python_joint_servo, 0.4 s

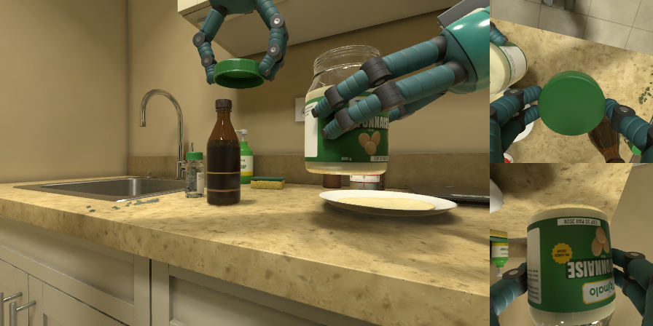R joints 102 67 -65 124 89 -26 -83, 456 62 127, 19 89 -40, -98 21 0, 74, tips 0 -47 145, 12 44 147, -12 45 146. L joints 159 73 -107 98 -52 95 151, 457 200 211, -1 0 -100, -16 99 0, 62, tips 0 41 145, 12 -38 147, -12 -39 146. Torso joints 398. Camera 178 43 86, 88 47 -1, 47 -88 0
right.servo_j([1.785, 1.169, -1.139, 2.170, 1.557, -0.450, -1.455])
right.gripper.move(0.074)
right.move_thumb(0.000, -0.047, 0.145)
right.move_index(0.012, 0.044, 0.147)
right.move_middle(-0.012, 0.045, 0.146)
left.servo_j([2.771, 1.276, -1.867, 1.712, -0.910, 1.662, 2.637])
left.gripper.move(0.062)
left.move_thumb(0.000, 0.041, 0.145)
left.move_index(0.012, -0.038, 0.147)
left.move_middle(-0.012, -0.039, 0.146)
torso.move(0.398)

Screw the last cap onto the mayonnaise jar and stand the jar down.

right.servo_j([1.786, 1.171, -1.138, 2.173, 1.558, -0.450, -1.454])
right.gripper.move(0.060)
right.move_thumb(0.000, -0.016, 0.140)
right.move_index(0.012, 0.017, 0.143)
right.move_middle(-0.012, 0.020, 0.142)
left.servo_j([2.791, 1.043, -1.793, 1.601, -0.817, 1.653, 2.784])
left.gripper.move(0.048)
left.move_thumb(0.000, 0.010, 0.137)
left.move_index(0.012, -0.013, 0.142)
left.move_middle(-0.012, -0.013, 0.141)
